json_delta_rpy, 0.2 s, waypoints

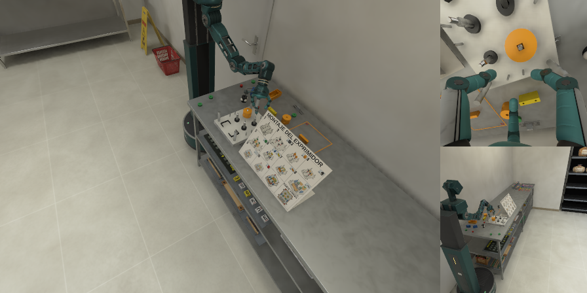R 672 11 112, 9 0 -100, -59 80 -5, 70, tips 0 -43 152, 38 22 153, -37 21 153. Base. Camera 1411 -731 1005, -52 33 -79, 50 86 3

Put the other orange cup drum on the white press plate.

{"arm": {"position": {"x": 14.7, "y": 24.6, "z": -0.2}, "rotation": {"roll": -0.8, "pitch": -2.2, "yaw": 8.5}, "thumb": {"thumb_x": 0.0, "thumb_y": -0.1, "thumb_z": 0.0}, "index": {"index_x": 0.3, "index_y": 0.1, "index_z": 0.0}, "middle": {"middle_x": 0.0, "middle_y": 0.5, "middle_z": 0.0}}, "base": {"forward": -0.1, "left": 0.0, "turn_left": 0.0}}
